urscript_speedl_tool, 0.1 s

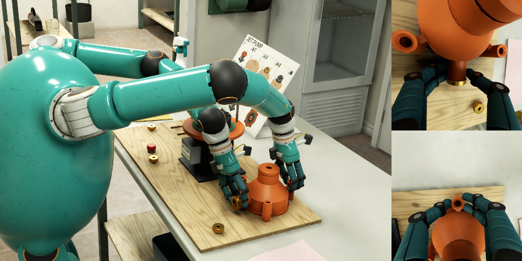R 292 750 1309, 23 97 10, 41 0 -91, 19, tips 0 -18 145, 12 18 147, -12 19 147. L 146 771 1241, 36 92 -15, 39 -30 -87, 31, tips 0 24 146, 12 -23 146, -12 -24 147. Base. Camera 813, 2 42 91, 100 -4 0

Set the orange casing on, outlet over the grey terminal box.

speedl(in_tool([0.000, 0.000, 0.000, 0.01, 0.00, -0.03]), a=5) # right
rq_move(252) # right
set_thumb([0.000, -0.017, 0.000]) # right
set_index([0.000, -0.009, 0.000]) # right
set_middle([0.000, -0.014, 0.000]) # right
speedl(in_tool([0.000, 0.000, 0.000, 0.00, 0.00, 0.00]), a=5) # left
rq_move(194) # left
set_thumb([0.000, 0.020, 0.001]) # left
set_index([0.000, 0.011, 0.000]) # left
set_middle([0.000, -0.021, 0.001]) # left
set_base([0.000, 0.000, 0.00])
